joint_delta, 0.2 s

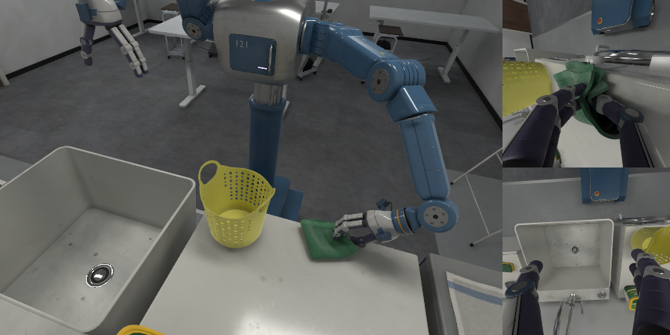R joints 161 0 84 0 -76 -90, 547 -225 392, 0 0 -100, 0 100 0, 126, tips 0 -75 146, 12 74 147, -12 74 147. L joints 97 36 46 32 -82 -141, 568 387 35, -3 -72 -69, 2 69 -72, 2, tips 0 13 147, 12 -7 148, -12 -5 148. Torso joints 774. Camera 1067 277 650, -72 -21 -66, -31 95 4

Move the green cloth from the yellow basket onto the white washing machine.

R499500499500500500500 L478497472510485498498t500480491i500515492m500515493
